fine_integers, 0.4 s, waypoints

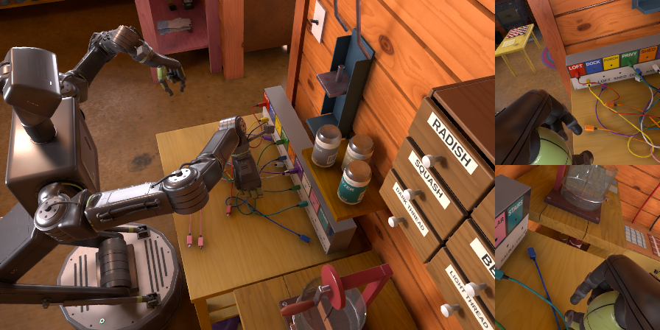R 567 -163 117, 26 -4 -97, -13 -99 1, 1, tips 15 35 125, 16 58 125, 6 44 74, -10 40 66, -21 39 59. L 391 216 253, 9 -37 -93, -97 -24 0, 12, tips 15 -27 124, 15 -66 125, 6 -43 74, -10 -40 66, -21 -40 59. Base. Camera 325 -818 1125, 18 60 -78, 96 -28 1
56670,-16258,11727,30854,-1959,4081,64,1463,3528,12478,1603,5821,12541,645,4363,7430,-979,4032,6595,-2150,3932,5911,39086,21631,25288,22588,-17676,4363,1220,1512,-2744,12439,1490,-6601,12507,638,-4326,7398,-1011,-3988,6594,-2116,-3956,5919,0,0,0

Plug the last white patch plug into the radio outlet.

56646,-16395,11714,30869,-1963,4084,114,1461,3540,12477,1550,5886,12598,644,4363,7440,-985,4009,6518,-2128,3933,5913,39069,21459,25338,22617,-17697,4330,1194,1498,-2692,12437,1443,-6599,12495,629,-4325,7407,-1019,-3981,6596,-2153,-3966,5874,95,5099,-2
